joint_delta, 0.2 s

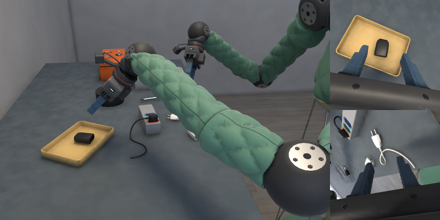R joints -15 42 28 137 -100 90 63, 496 -408 110, 39 53 -75, -47 -59 -66, 43. L joints 72 11 -77 92 -141 71 52, 862 -234 140, 61 -32 -73, -47 -88 0, 60. Torso joints 638. Camera 908 592 528, -27 -85 -45, -95 30 0

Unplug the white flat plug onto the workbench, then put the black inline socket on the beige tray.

L503502502507504507501500
